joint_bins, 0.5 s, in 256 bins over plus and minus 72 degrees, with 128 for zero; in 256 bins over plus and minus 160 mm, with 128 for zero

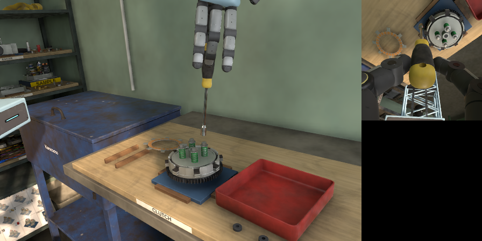R joints -15 32 -13 81 7 78 88, 747 79 298, -17 -1 -98, 5 -100 0, 26, tips 0 -25 176, 30 95 176, 0 24 178, -30 95 176. Torso joints 498. Camera 723 -590 371, -7 94 -32, 100 5 -7

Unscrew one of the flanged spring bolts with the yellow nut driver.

126 122 113 135 143 124 187 19 128 128 128 128 128 128 128 128 128 128 128 128 128
